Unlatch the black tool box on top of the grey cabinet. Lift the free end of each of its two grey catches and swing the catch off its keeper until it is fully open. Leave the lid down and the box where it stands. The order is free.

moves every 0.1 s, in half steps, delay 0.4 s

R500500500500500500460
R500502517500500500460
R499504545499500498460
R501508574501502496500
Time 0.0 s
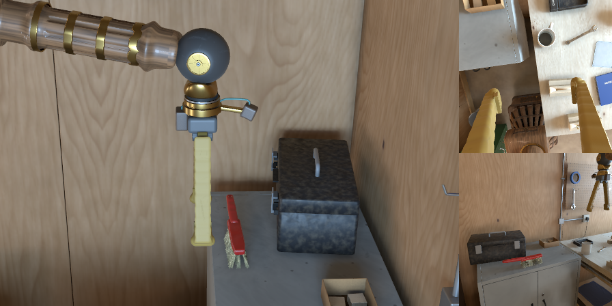C524 R491677568500600500507500400140

R502510595502502495500
R504514607502502495460
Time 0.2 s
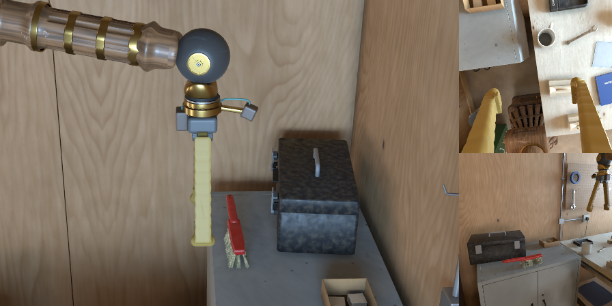C524 R491678568500600500507500400140

R506516611502502495460
R505516609502502495460
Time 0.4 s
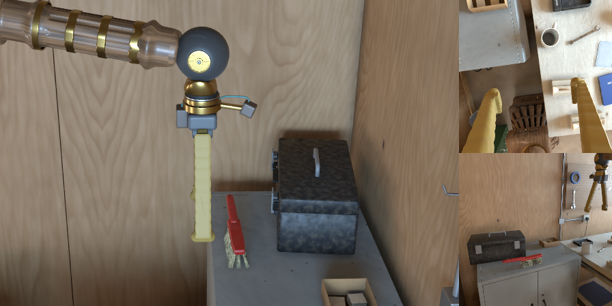C524 R491678574501600499506499400138

R505516609502502493460
R505516609504502492460
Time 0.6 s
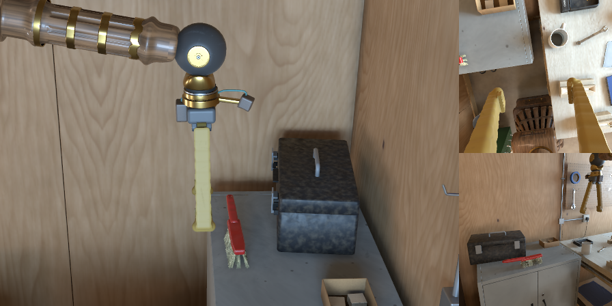C524 R491680586503600499505499400122

R507518608504500494468
R509520607504500494500
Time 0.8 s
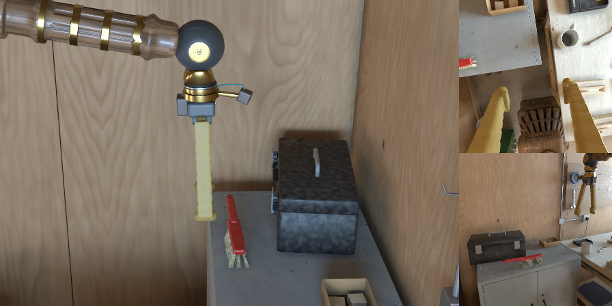C524 R492681598504600499504499400104

R511520609502502495500
R511520609502502495500
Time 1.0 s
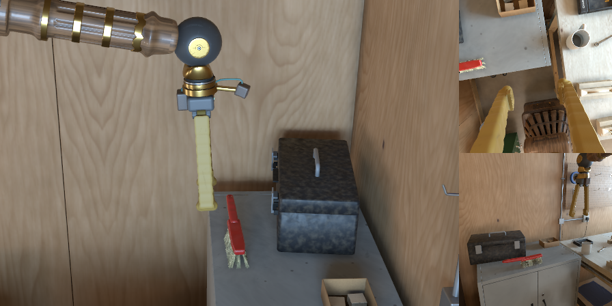C524 R492683610507600498504498400086

R513522608504502494500
R515522605504502494500
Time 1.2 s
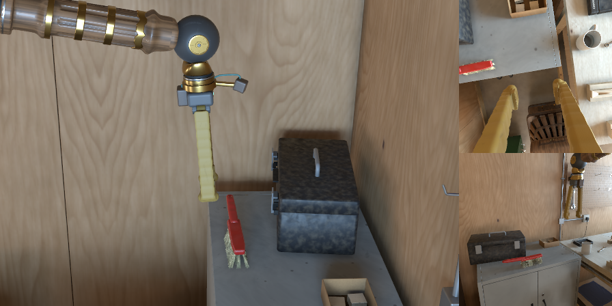C524 R493685621509600499503498400068

R516526605504502494500
R518528604502502495500
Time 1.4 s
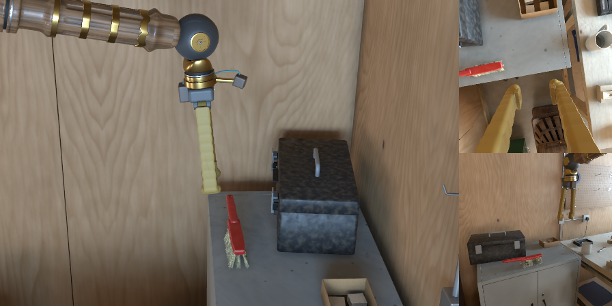C524 R494688633511599498502498400059

R520528603502500495500
R526534601504500494500
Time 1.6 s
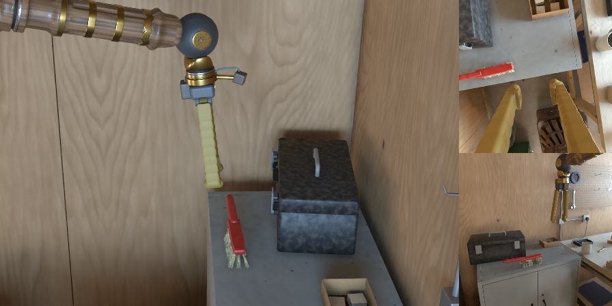C524 R495690645513599499502498400059

R528534601504502494500
R531538599502502495500
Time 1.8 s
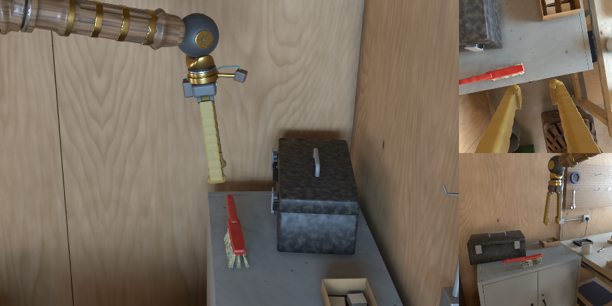C524 R497693657515599499501499400059

R536542593502502493500
R544548586
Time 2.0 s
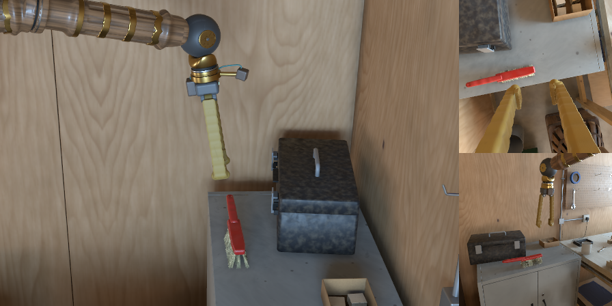C524 R499696668517599498501498400059

R549552582504500494500
R557560569504502492500
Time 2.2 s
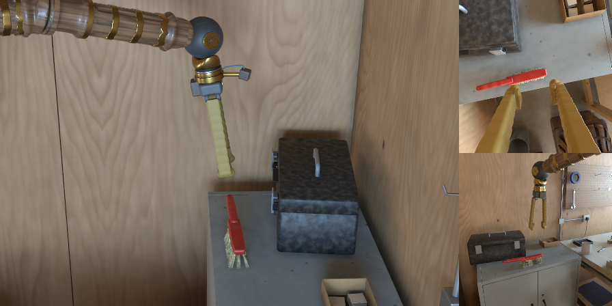C524 R502700679518598499499499400059

R566564553502502493500
R563560533502500495500
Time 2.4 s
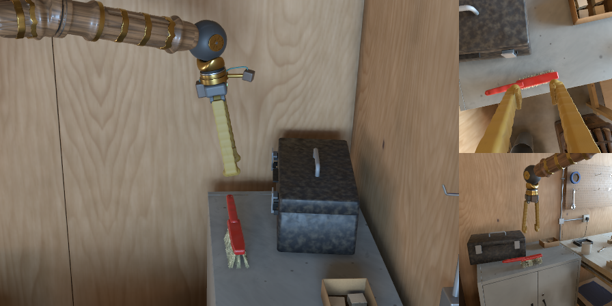C524 R506705689520598498499499400059

R548544517502500495500
R529524504
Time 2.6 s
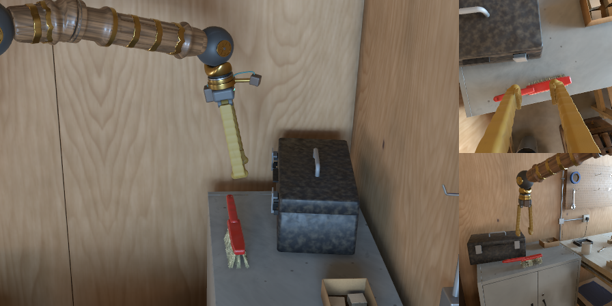C524 R512711698522598499498499400059

R513510500
R501500497501500497500
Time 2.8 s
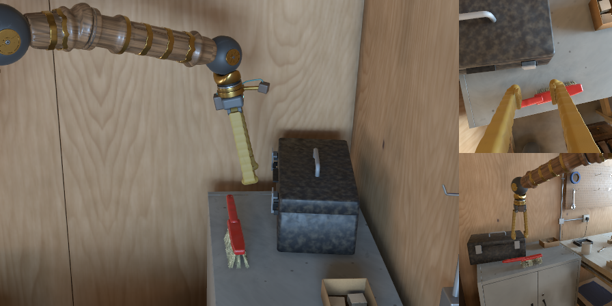C524 R519719703524597498497499400059

hold
hold
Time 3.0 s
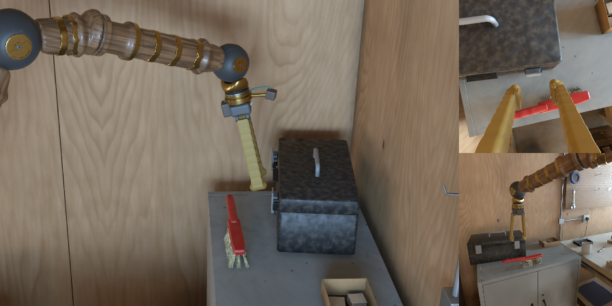C524 R524723704525597499497500400059

hold
R517526500500502500500
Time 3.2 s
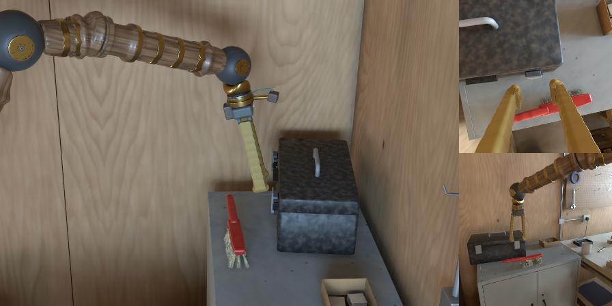C524 R525724704525597499497500400059

R532550499500502500489
R531550497500502500500
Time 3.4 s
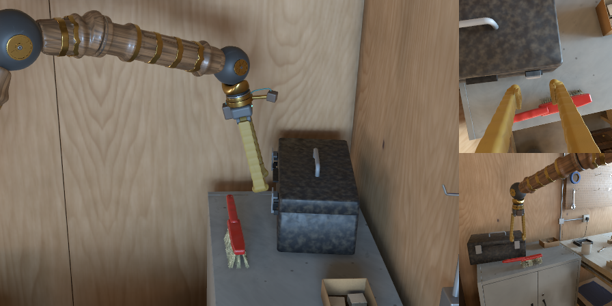C524 R525723704526597499497500400059

R521528499
R511514500
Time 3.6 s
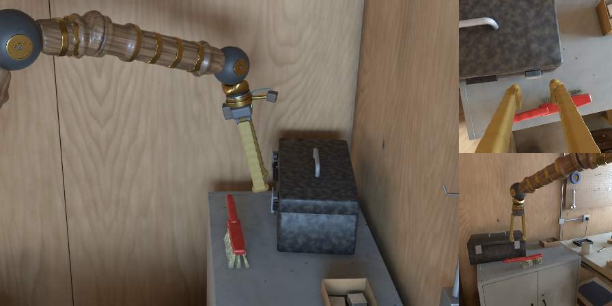C524 R525724704526597499497500400059

hold
hold
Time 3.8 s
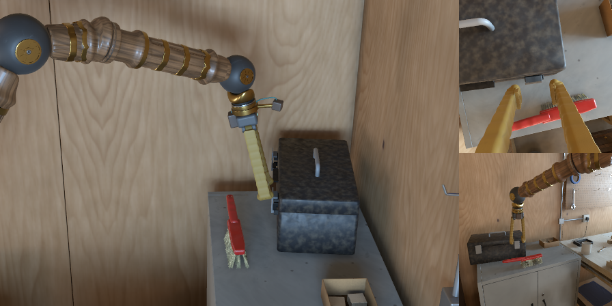C524 R529730704526597499496500400059

R500498500500500500460
R500498500500500500460
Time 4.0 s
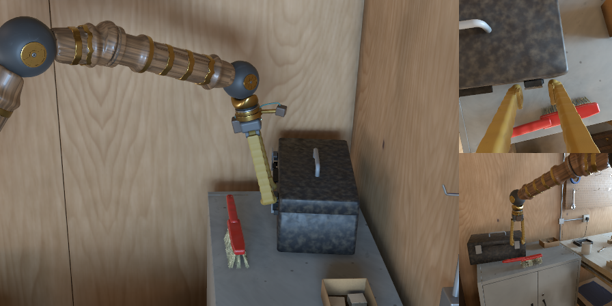C524 R531733704526597499496500400049

R500498500500500500460
R500500500500500500463
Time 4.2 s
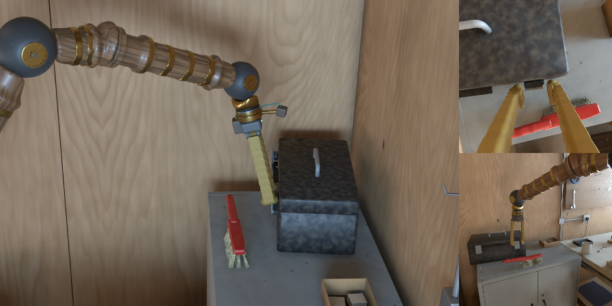C524 R531733704526597499496500400048

hold
hold
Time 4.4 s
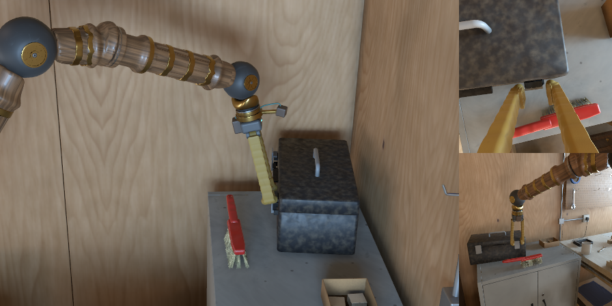C524 R531733704526597499496500400040

hold
hold
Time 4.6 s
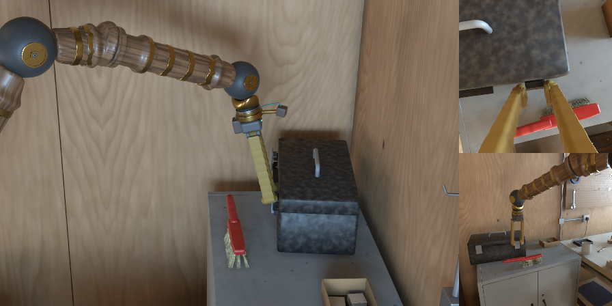C524 R531733704526597499496500400036

R498504501
R498508501
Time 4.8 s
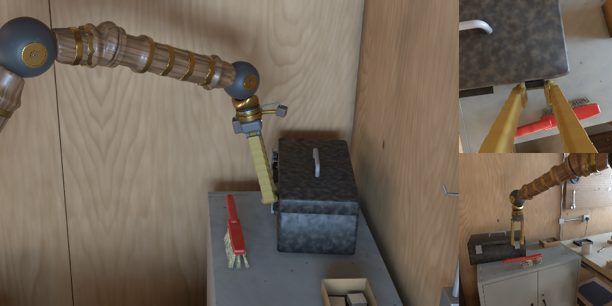C524 R531733704526597499496500400035

R494512500
R489514500
R483516500
R481518500
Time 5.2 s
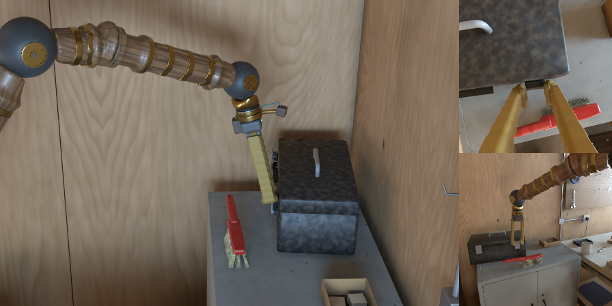C524 R531733704526597499496500400035

R477520502
R475524501
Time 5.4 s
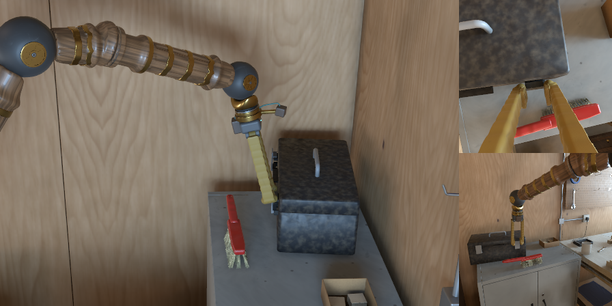C524 R531733704527596499495500400035

R477528500
R479532501
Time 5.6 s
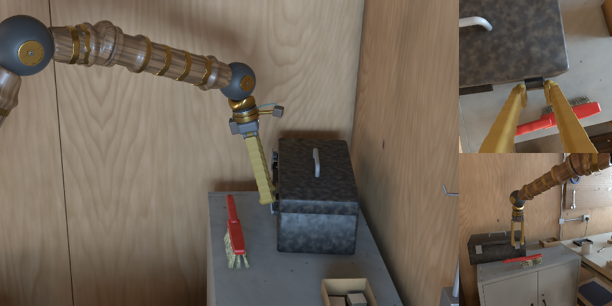C524 R529733704527596499496500400035

R483532500
R487530500
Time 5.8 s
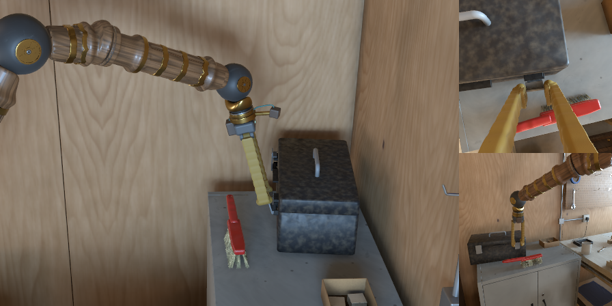C524 R527734704527596499496500400036

R491528499
R496522499499500503514
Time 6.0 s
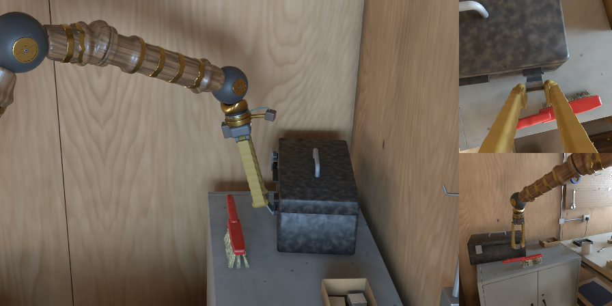C524 R524737704527596499496500400036

R497514499
hold
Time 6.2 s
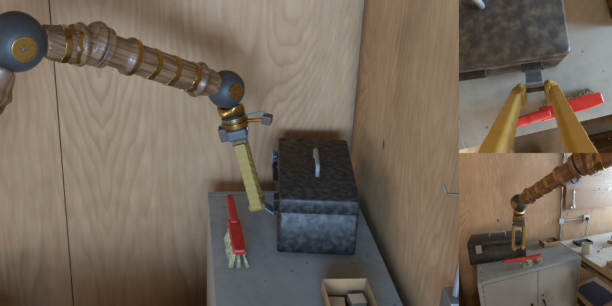C524 R522739705527596499496500400036

hold
R497514499
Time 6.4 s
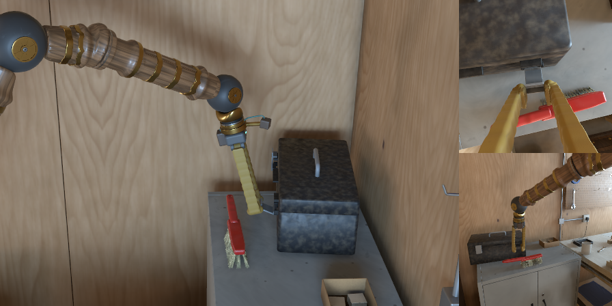C524 R522742705527596499496500400036

hold
hold
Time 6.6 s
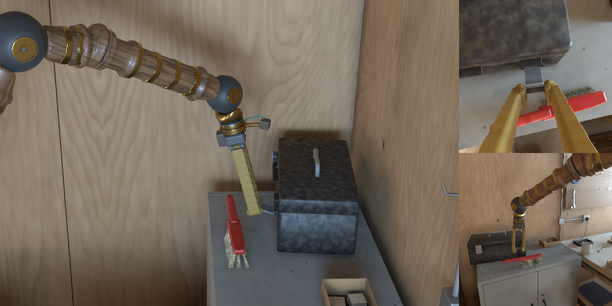C524 R522742705527596499496500400035

hold
hold
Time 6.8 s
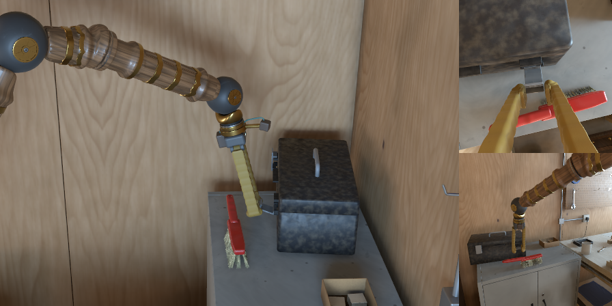C524 R521744705526596499496500400041

hold
R475484502500500500509
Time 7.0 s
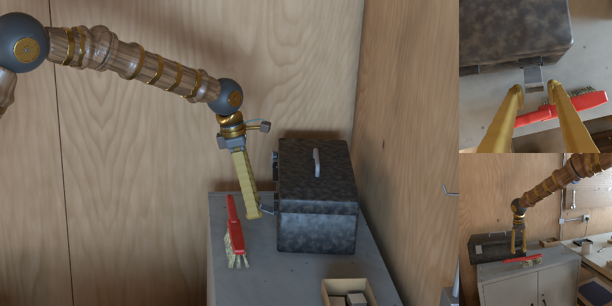C524 R521744704526597499496500400050

R453470506
R459458523
R478460544
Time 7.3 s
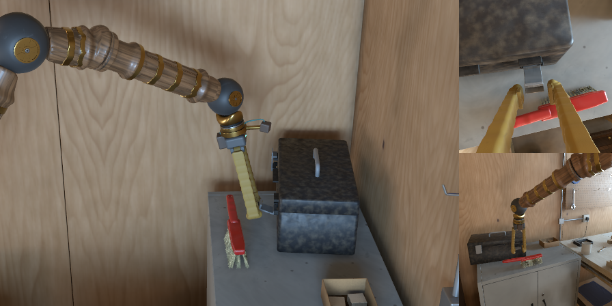C524 R521744704526597499496500400050

R495462568
R504466588
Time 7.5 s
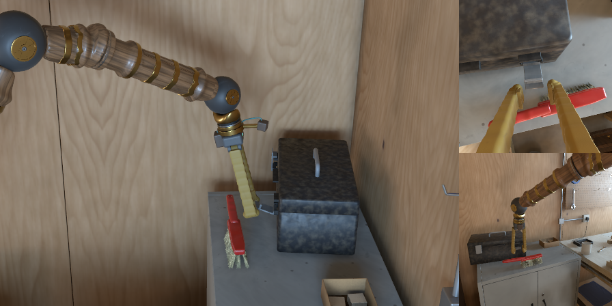C524 R518742705526597499496500400050

R509472597
R512476600
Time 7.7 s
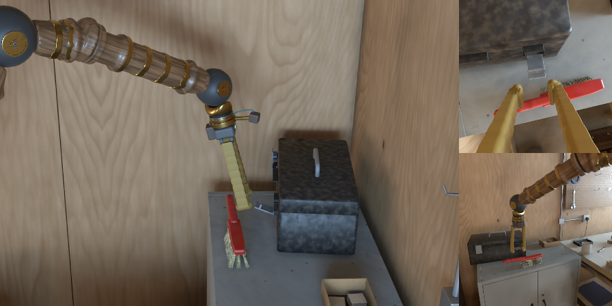C524 R514738708526596499496500400051

R518480598
R518482598
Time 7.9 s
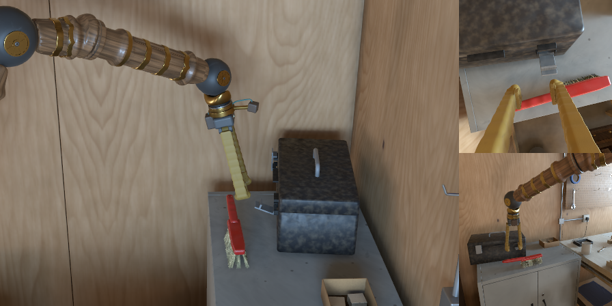C524 R514733716526597499496500400059

R520484597
R523484598
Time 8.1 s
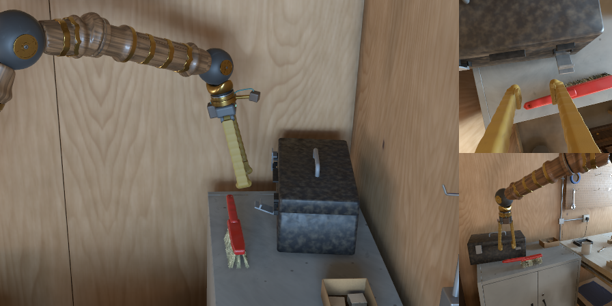C524 R515730727526597498496499400059

R526486597
R528490594
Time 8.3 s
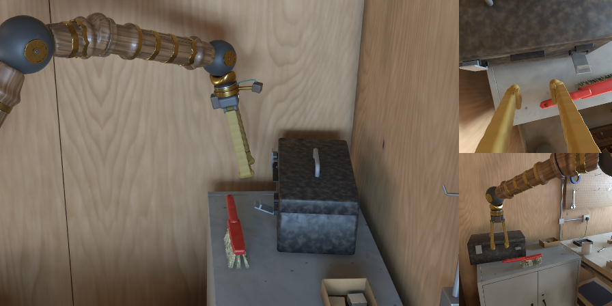C524 R517728738525597498496499400059

R530494576
R528498554
